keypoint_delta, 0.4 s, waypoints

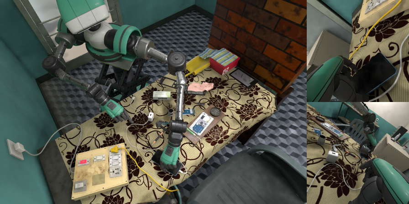R -215 864 524, 24 97 -4, 73 -21 -65, 71, tips 15 -12 123, 15 104 124, 6 44 74, -10 40 66, -21 39 59. L 17 920 282, 16 98 -14, 58 2 81, 42, tips 15 -6 124, 15 -83 126, 6 -44 67, -10 -41 60, -21 -41 54. Camera 937, -6 81 58, 100 7 0

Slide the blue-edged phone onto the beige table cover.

R500500500497500503504499497t500500500i500503499m500500501r500500500l501499501 L529500519491500489512501512t500492500i500508500m500500501r500501501l500500500
